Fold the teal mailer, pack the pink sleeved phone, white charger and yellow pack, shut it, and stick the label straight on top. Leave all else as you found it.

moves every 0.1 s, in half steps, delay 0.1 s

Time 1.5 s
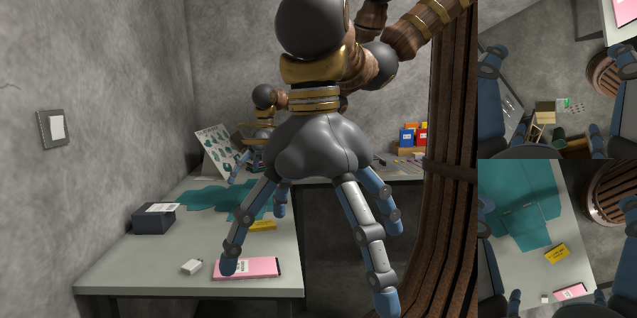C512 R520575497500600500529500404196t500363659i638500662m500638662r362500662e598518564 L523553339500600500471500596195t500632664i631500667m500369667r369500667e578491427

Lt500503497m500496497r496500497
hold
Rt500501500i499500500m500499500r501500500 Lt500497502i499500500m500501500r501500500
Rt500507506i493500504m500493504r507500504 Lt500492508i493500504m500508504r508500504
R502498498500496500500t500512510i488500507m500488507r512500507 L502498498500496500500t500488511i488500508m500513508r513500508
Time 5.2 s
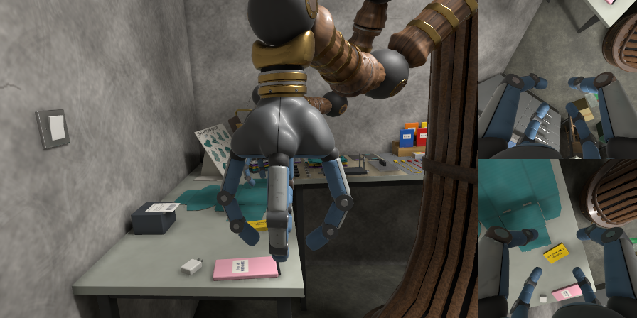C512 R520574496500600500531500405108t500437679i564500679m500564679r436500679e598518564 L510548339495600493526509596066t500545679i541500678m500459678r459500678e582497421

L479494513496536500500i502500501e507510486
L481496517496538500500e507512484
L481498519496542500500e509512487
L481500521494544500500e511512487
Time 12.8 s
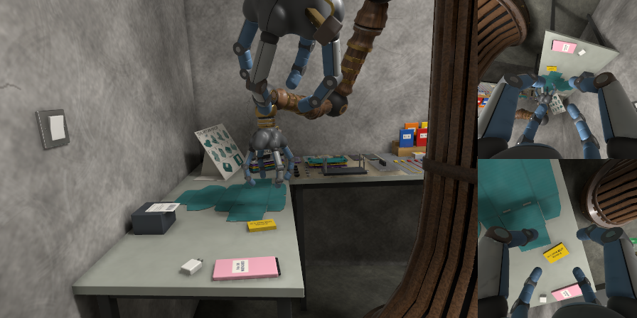C512 R520574496500600500531500405108t500437679i564500679m500564679r436500679e598518564 L518502371491584553440538430070t500545679i545500679m500455679r455500679e625456305

L523512482488506495500e499468490
R502500502 L523512482490506495500e497472492
L523510484490506495500e499474492
L521508483492504495500e496476494
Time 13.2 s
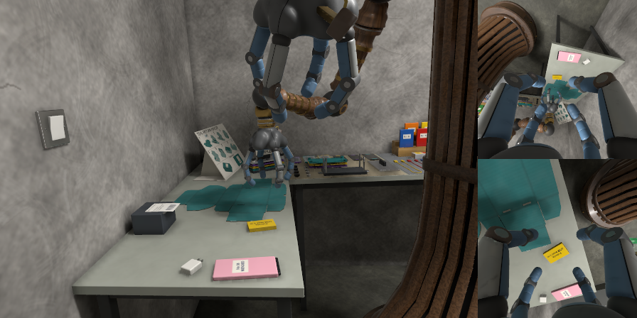C512 R520574496500600500530500405108t500437679i564500679m500564679r436500679e598518564 L523505366496588547438535429070t500545679i545500679m500455679r455500679e626450303

L519506483492504495500e498476494
L519506485492504495500e494478496
L517506489492504495500e494482498
L515504491494502496500e496484498
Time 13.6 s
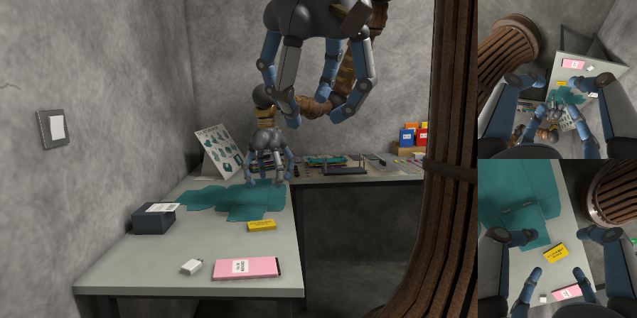C512 R520574496500600500531500405108t500437679i564500679m500564679r436500679e598518564 L527507362500591542437533429070t500545679i545500679m500455679r455500679e627446301

L515504491496502496500e496486498
L515504491496502498500e496488498
L511502493496502498500
L508500495496502498500
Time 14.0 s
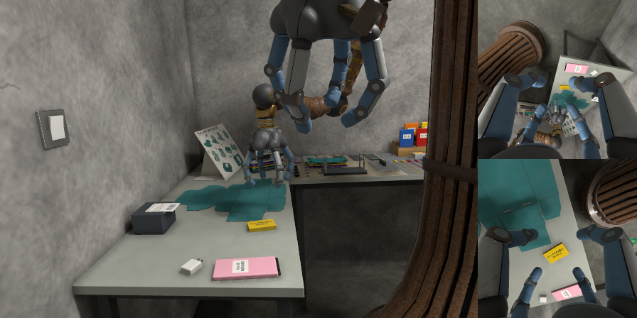C512 R520574496500600500531500405108t500437679i564500679m500564679r436500679e598518564 L530509360503592539437532429070t500545679i545500679m500455679r455500679e627443300

L506500496
L506500498
hold
hold
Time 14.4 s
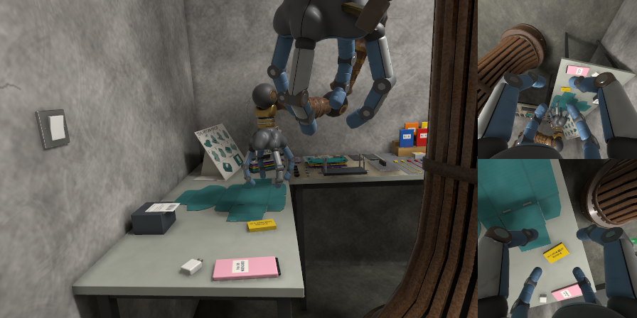C512 R520574496500600500531500405108t500437679i564500679m500564679r436500679e598518564 L531509358504593538437532429070t500545679i545500679m500455679r455500679e628442300

hold
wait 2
L502496506
hold
hold
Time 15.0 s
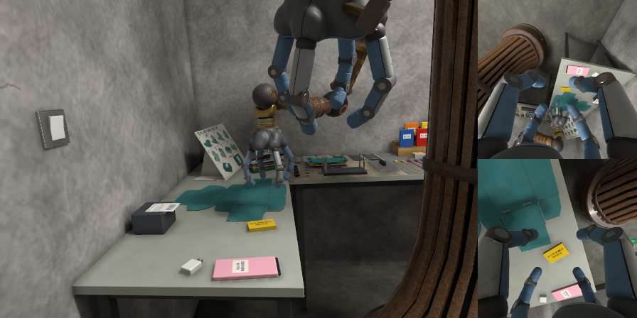C512 R520574496500600500531500405108t500437679i564500679m500564679r436500679e598518564 L531509359504593538437532429070t500545679i545500679m500455679r455500679e627442300

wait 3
R504500500
R506502500
R506502502498502500500
R508502503
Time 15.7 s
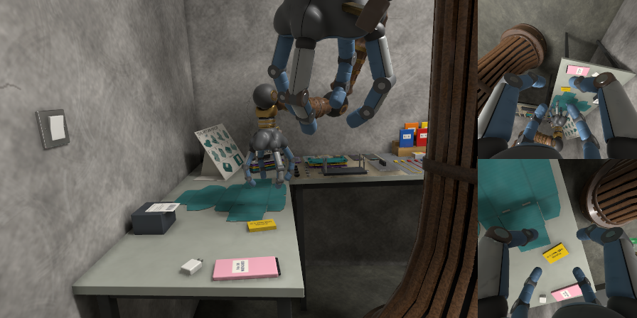C512 R521575496500600500530500405108t500437679i564500679m500564679r436500679e598518564 L531509359504593538437532429070t500545679i545500679m500455679r455500679e627442300

R510504501498502498500
R510506501
R510506501498502498500
R512506499498502498500
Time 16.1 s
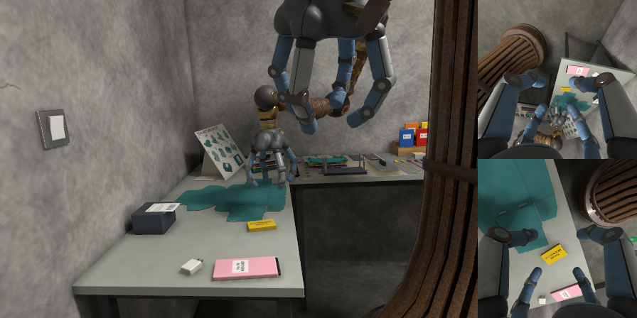C512 R522576496502600499529498404108t500437679i564500679m500564679r436500679e600519564 L531509359504593538437532429070t500545679i545500679m500455679r455500679e627442300

R514508497498502496500
R516508497496502496500
R516508497496504498500
R516508497496504498500
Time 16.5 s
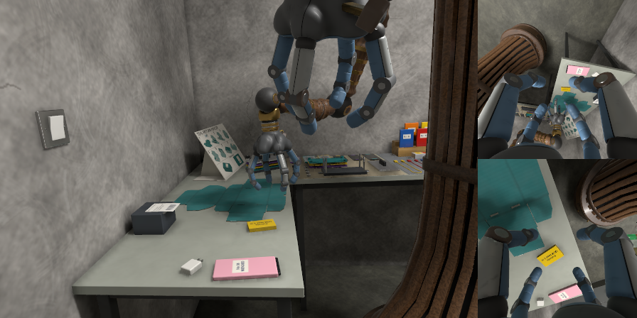C512 R526578495504600496526495404108t500437679i564500679m500564679r436500679e603520564 L531509359504593538437532429070t500545679i545500679m500455679r455500679e627442300

R518508495496504496500e515508487 L502498502
R520508495494504496500e517508483
R520510493494504496500e515508487
R521510491494504496500e513508487
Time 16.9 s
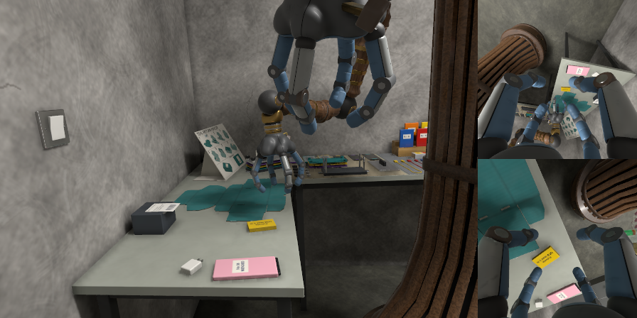C512 R529580493507600493524491403108t500437679i564500679m500564679r436500679e606521562 L531509359504593538437532429070t500545679i545500679m500455679r455500679e627442300

R521510491494506496500e513508485
R521508489494506496500e515508485
R521508489494506496500e515510485
R521508485494506496500e515510483
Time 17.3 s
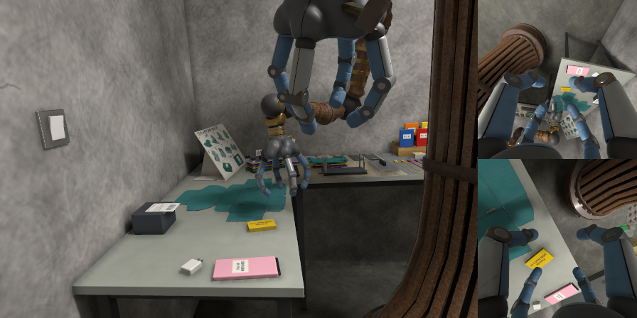C512 R534582490510599488518486403108t500437679i564500679m500564679r436500679e611523560 L531509359504593538437532429070t500545679i545500679m500455679r455500679e627442300

R519508483492506495500e515510481
R519506483492506495500e517508479
R521506483492506493500e518508477
R521504479492506493500e516510477
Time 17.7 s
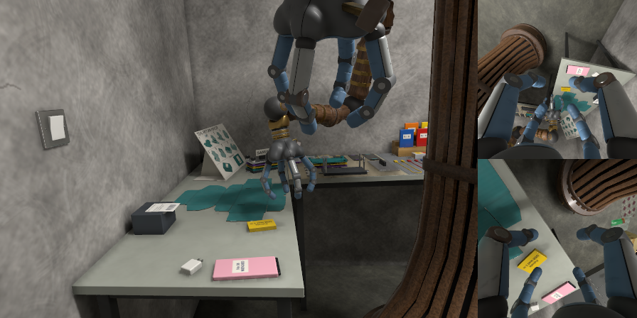C512 R538584486512598482514481403108t500437679i564500679m500564679r436500679e615524558 L531509359504593538437532429070t500545679i545500679m500455679r455500679e627442300

R517504479492506495500e516510475
R516502477490506495500e518510473
R514500475490508495500e518510473
R514498473490508495500e516510471
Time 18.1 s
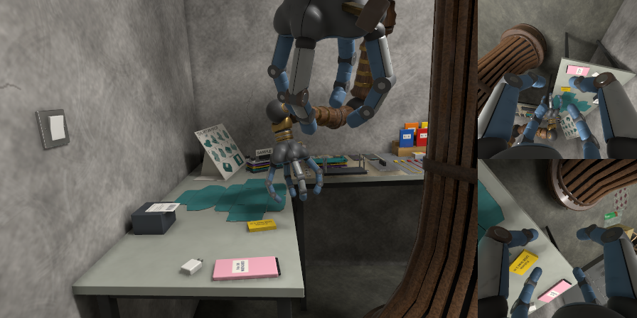C512 R541585480515596475508474404108t500437679i564500679m500564679r436500679e619526553 L531509359504593538437532429070t500545679i545500679m500455679r455500679e627442300

R512498471490508495500e516510469
R510496471488508497500e514510469
R508494470488508497500e512510469
R504490468488508497500e510508465
